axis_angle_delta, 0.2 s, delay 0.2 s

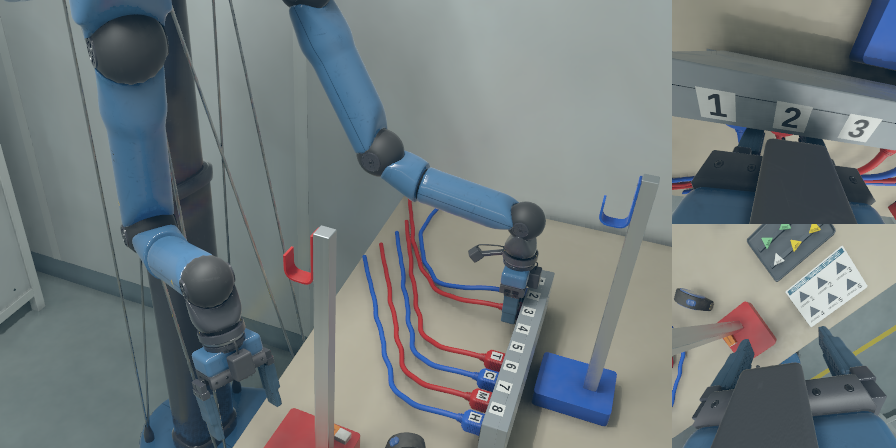R 385 -342 191, 33 -9 -94, -26 -97 0, 94. L 563 286 55, 2 1 -100, 21 -98 0, 46. Base. Camera 931 -881 1051, -48 68 -56, 81 58 1

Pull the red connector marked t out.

right position: 0.0 0.0 0.0
left position: -0.2 -0.1 1.7
base: 0.0 0.0 0.0
